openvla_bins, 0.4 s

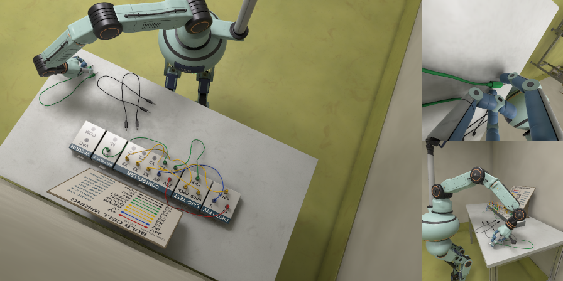R -588 -335 1640, 31 -13 94, 64 -71 -31, 33, tips 0 29 103, 20 12 147, -19 11 146. Base. Camera 1531, 11 -30 -95

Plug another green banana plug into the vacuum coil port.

128 128 128 128 128 128 37 128 128 128 120 123 126 136 123 126 128 128 128
